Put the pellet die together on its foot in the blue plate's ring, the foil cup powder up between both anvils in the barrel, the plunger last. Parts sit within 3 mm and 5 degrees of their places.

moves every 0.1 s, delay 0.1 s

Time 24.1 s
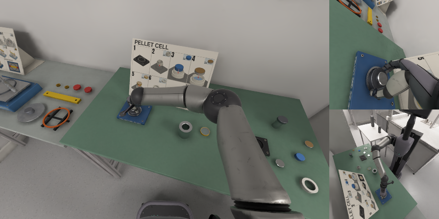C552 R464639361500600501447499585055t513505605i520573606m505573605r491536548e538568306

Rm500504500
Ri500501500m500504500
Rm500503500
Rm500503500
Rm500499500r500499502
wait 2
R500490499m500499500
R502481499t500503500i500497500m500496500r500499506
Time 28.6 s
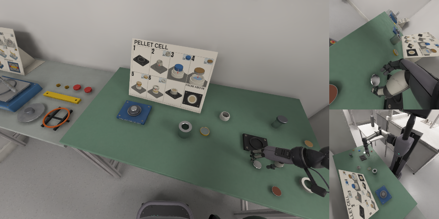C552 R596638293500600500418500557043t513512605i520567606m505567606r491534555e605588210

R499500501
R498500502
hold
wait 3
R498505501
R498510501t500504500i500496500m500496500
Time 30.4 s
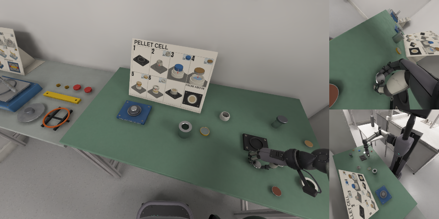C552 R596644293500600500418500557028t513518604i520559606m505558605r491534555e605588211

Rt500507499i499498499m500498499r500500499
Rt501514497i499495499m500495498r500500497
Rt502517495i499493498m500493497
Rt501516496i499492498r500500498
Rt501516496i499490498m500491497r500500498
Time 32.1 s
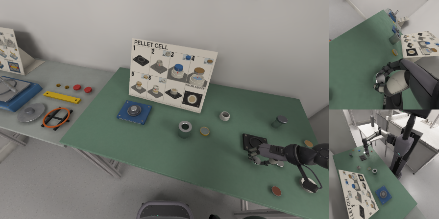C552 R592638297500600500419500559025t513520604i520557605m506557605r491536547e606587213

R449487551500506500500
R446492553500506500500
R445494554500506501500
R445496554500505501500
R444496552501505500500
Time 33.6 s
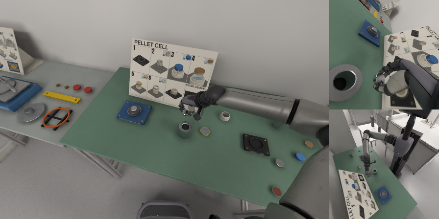C552 R525629350500600499434501575024t513520604i520558605m505557605r491536547e592562284

R424496515500506500500
R424495513500505500500
R424496511501505500500e438499529
R424496510501505500500e437502524
R424497509501506501500e435506520
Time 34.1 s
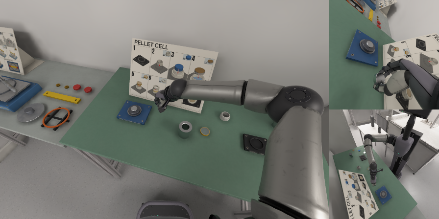C552 R496628357501600499440501580024t513520604i520558605m505557605r491536547e569559299

R427500509501506501500e434510516
R432504509501505500500
R447510506501504500500
R464513504
R481513501
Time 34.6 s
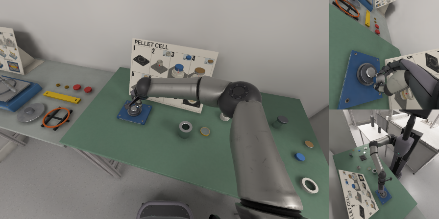C552 R469629361500600500446501584024t513520604i520558605m505557605r491536547e544562306

R492509501
R498506500
hold
R500500499
hold
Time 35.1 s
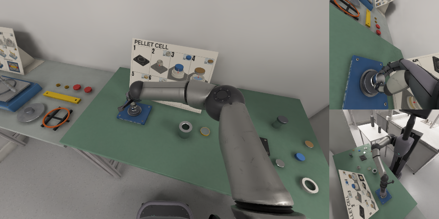C552 R464633362500600500447500585024t513520604i520558605m505557605r491536547e539565306

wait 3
R500499498
hold
R501499498
hold
hold
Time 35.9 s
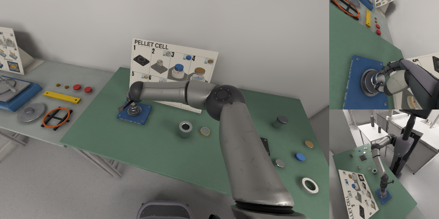C552 R464633361500600500447500585024t513520604i520558605m505557605r491536547e539565306

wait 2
R499500499
R499501499
R499502498
R499503499t501513497i499493499m500494498
Rt500504499i500498499m500498499
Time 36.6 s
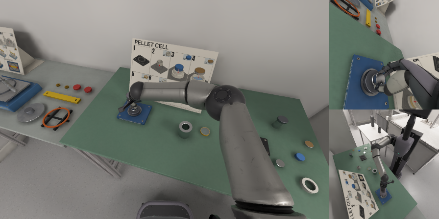C552 R464633361500600500447500585024t513520604i520558605m505557605r491536547e539565306

Rt500499500i500501500m500501500
Rt500498500i500502500m500502500
Rt500497500i500503500m500503500
Rt500496500i500504500m500504500
Rt500496500i500505500m500506500r500499504
R500499499m500504500
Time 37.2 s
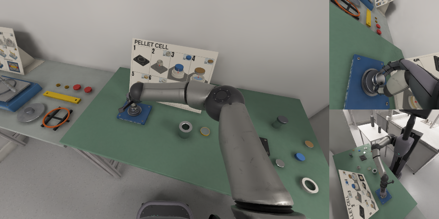C552 R464634361500600500447500585032t513516605i520561605m505561605r491536547e539565306

Rt500499500r500499505
Rr500499504
Rr500499504
hold
hold
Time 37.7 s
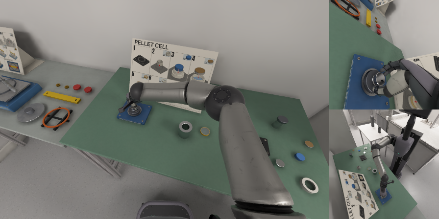C552 R464634361500600500447500585038t513514605i520565606m505565606r491534555e539565306

R500491499t500498500i499502500m500503500
R502481498
R512469493500501500500t500498500i500502500e518481497
R525463485e531474495
R541467477500502500500e548470490
R554475471500502500500e559473486
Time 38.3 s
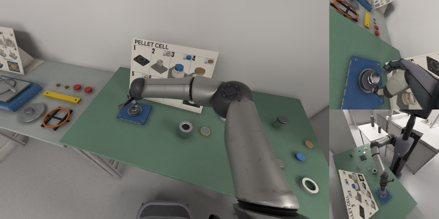C552 R467627360500600500447500585043t513512605i520567606m505567606r491534555e544560305

R562486467499503500500e565479481
R566493464e567485476
R567498463499502500500e567490471
R568500463499502500500e566493466
R568501463499503500500e564500462
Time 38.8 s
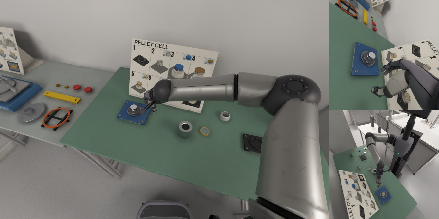C552 R490620348500600500450499587043t513512605i520567606m505568606r491534555e568552298

R568501463
R567501463500503499500
R567501463
R567501463499502499500
R567501463499502499500
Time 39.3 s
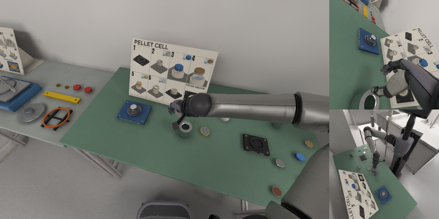C552 R515620335500600501453499588043t513512605i520567606m505568606r491534555e592553280

R567501464499503500500
R566501464
R565501463499502500500
R564502462499502500500e513576409
R564502461499502500500e497577412
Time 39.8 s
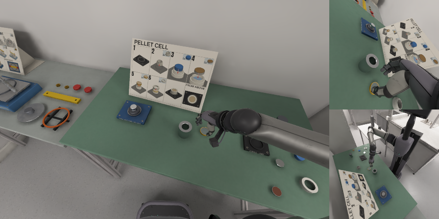C552 R544620320500600501456499590043t513512605i520567606m505568606r491534555e610568249

R564502459499502499500
R564503457499502499500
R563502455499502499500
R562502453499503499500
R560502451
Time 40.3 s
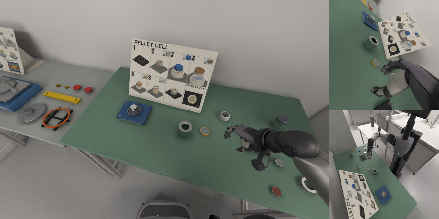C552 R569621304499600501459499591043t513512605i520567606m505568606r491534555e605596216

R557502448499503499500e460523450
R555504445e460519456
R551509444498502499500e462508457
R547517445498502500500e468481452
R539526454499502500500e479448452
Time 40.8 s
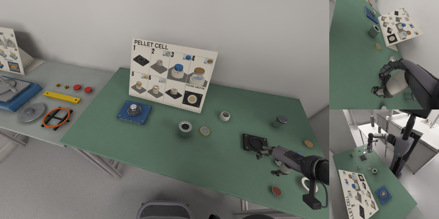C552 R591622284500600501462499592043t513512605i520567606m505568606r491534555e590605196

R531534464e489431460
R522536476499502499500e497437475
R513534486e502454489
R507526493499502499500e503471496
R502516497e504480500
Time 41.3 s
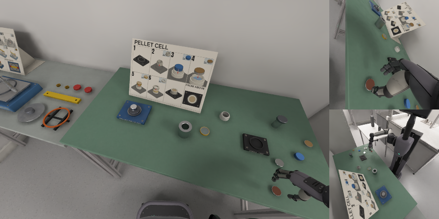C552 R603634271499600500464500593043t513512605i520567606m505568606r491534555e585585183

R500508499e503488501
R499503500e502494501
Re501496500
hold
hold
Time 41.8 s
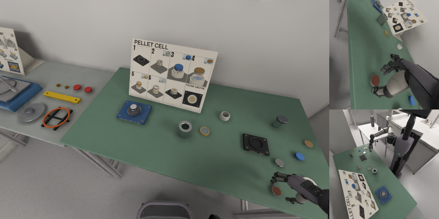C552 R604638270500600500465500594043t513512605i520567606m505568606r491534555e586580183

hold
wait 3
R499500502
R498500503
hold
hold
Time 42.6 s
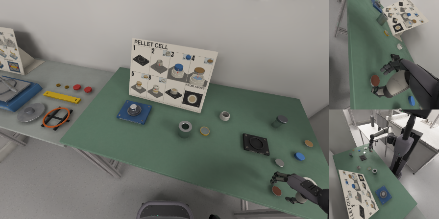C552 R604638270500600500465500594043t513512605i520567606m505568606r491534555e586579183

R499500501
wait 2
R499505501
R499510501t500504500i500496500m500496500e503496502
R499514501t500505500i500498500m500498500e504494502
R498515501t500503500i500497500m500497500e506493505
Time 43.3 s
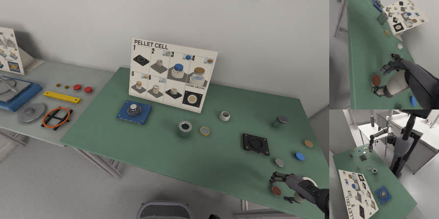C552 R604641270500600500465500594039t513513605i520565606m505566606r491534555e586580183

R499511501t500503499i500498499m500498499e504496503
Rt500507499i499495499m500495499r500500498e502497501
Rt500499500i500499500m500499500r500500501
Rt500501500i500497500m500497500r500500501
Rt500503500i500496500m500496500
Rt500504500
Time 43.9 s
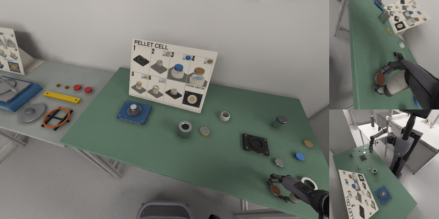C552 R604644270500600500465500594031t513518604i520561605m505562605r491534555e588578184

Ri500496500m500496500
Rt500501500i500501500m501500500
Rt500505499i500499500m500498499r500500499
Rt501510498i499496499m500497499r500500497
Rt501511498m500495499
Ri499494499m500494499r500500498
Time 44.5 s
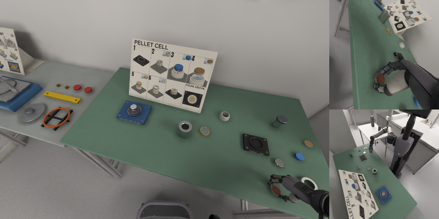C552 R604644270500600500465500594025t513521604i520559605m505559605r491534554e588578184

Rm500494498r500500498
Rr500500498
Rt500510498r500500498
hold
Rr500500498
hold
R499498501
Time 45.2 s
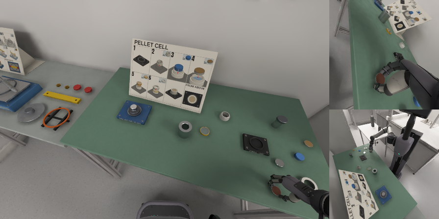C552 R604644270500600500465500594025t513520604i520558605m505558605r491534550e588578184

R499492501r500501498e501491500
R497482503
R491469510500499500500
R483460519501498500500e505480505
R472461532i500495499m500495499r500501499e514479515
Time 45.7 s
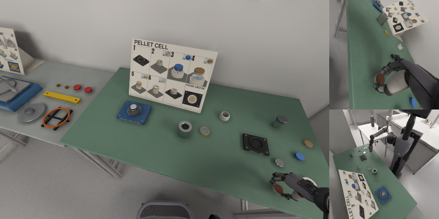C552 R602638272500600500464500593025t513520604i520558605m505558605r491535548e588575184

R462468543500497500500e523482524
R455478551e531490536
R450486554500497500500e535497544
R447491554e536502551
R444493551501497500500
